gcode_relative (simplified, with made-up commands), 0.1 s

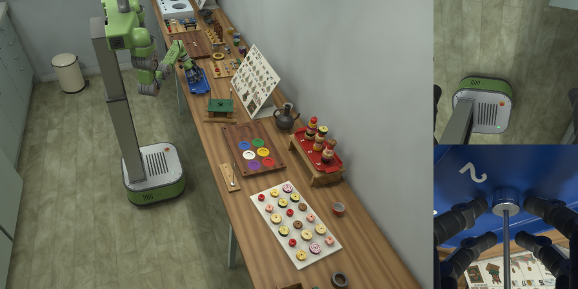R 428 107 885, 41 -40 -82, 69 72 0, 31, tips 19 -24 147, 18 24 147, -18 16 145, -18 -17 145. L 95 750 933, 0 0 -100, 100 10 0, 126, tips 18 74 147, 18 -74 147, -18 -74 147, -18 74 147. Base. Camera 4 -1731 2141, 20 67 -71, 96 -29 0

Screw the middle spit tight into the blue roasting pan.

T1 G91 G1 X0.5 Y0.4 Z0.1 A0.0 B0.0 C0.5 S31.4
